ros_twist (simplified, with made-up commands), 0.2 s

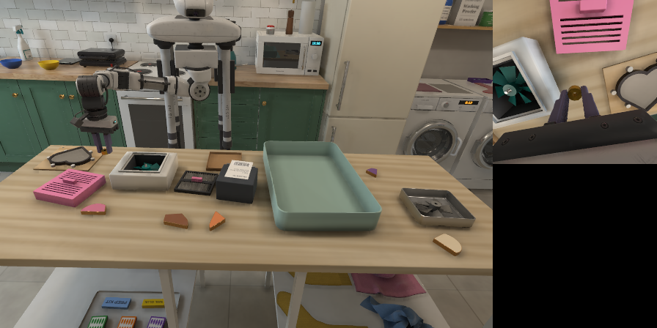R 692 -339 93, 0 -1 -100, -23 -97 1, 24. Base. Camera 1665 -6 567, -85 16 -50, 16 99 3

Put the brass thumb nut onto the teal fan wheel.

twist: {linear: {x: 0.067, y: 0.171, z: 0.062}, angular: {x: 0.00, y: -0.01, z: 0.40}}
gripper: {position: 0.000}
cmd_vel: {linear: {x: 0.000, y: 0.000}, angular: {z: 0.00}}
